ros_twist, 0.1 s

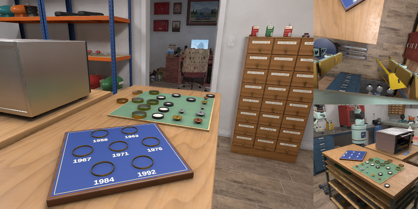R 221 -835 1135, 0 0 -100, 0 -100 0, 176. Base. Camera 286 -910 1155, 90 29 -31, 31 -95 2

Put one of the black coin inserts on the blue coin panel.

twist: {linear: {x: 0.152, y: 0.036, z: -0.001}, angular: {x: 0.00, y: 0.00, z: 0.00}}
gripper: {position: 0.176}
cmd_vel: {linear: {x: 0.000, y: 0.000}, angular: {z: 0.00}}
